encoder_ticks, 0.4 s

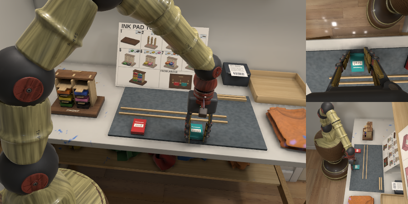R joints 31 10 26 98 0 45 -51, 487 -277 32, 0 0 -100, -34 94 0, 49. Torso joints 68. Base. Camera -203 -417 662, 74 34 -58, 43 -90 3
2404,2167,2346,3165,2046,2558,1470,49,68,0,0,2048

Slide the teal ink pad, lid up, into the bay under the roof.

2403,2160,2340,3165,2046,2571,1470,39,68,0,0,2048
